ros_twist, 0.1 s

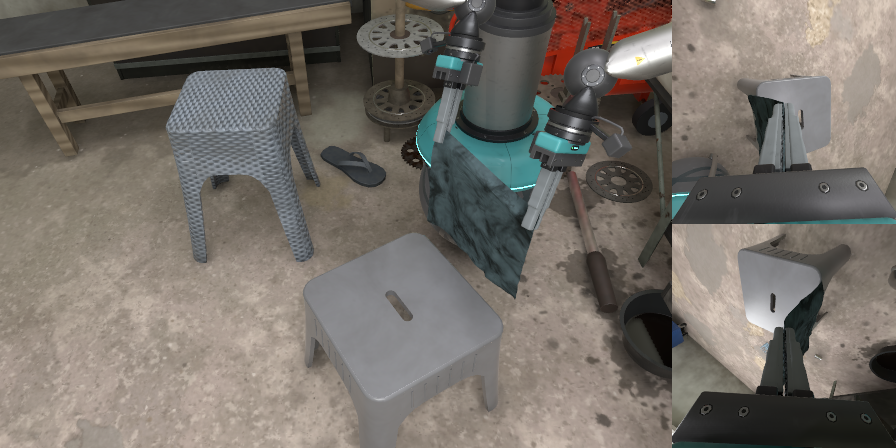R 302 50 552, 51 15 -85, -84 27 -46, 2. L 379 278 542, 47 7 -88, 85 -28 44, 2. Camera 962 473 1158, -45 -51 -73, -69 72 -8

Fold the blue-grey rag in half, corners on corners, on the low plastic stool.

right_twist: {linear: {x: 0.000, y: 0.000, z: 0.000}, angular: {x: 0.00, y: 0.00, z: 0.00}}
right_gripper: {position: 0.000}
left_twist: {linear: {x: 0.000, y: 0.000, z: 0.000}, angular: {x: 0.00, y: 0.00, z: 0.00}}
left_gripper: {position: 0.000}
